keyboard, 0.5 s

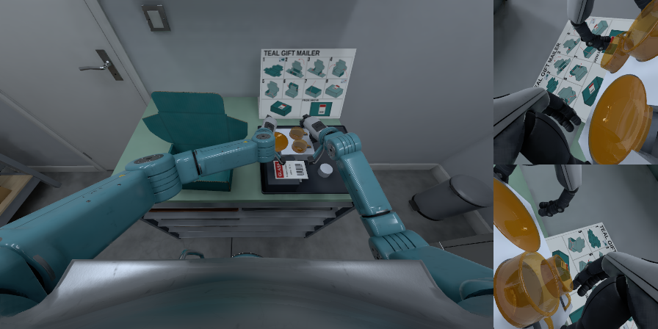R 248 485 484, 16 84 52, -41 -42 81, 55, tips 12 11 124, 21 80 126, 4 81 125. L 68 488 483, -17 84 51, -39 42 -82, 55, tips 12 -10 124, 21 -80 125, 4 -80 125. Base. Head 0 56. Camera 583, 0 83 56, 100 0 0

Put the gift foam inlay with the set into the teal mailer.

R> a14 r49 s42 i1 e1 x15 thumb 2 3 0 L> a14 r50 s39 i1 e1 x17 thumb 4 -4 0
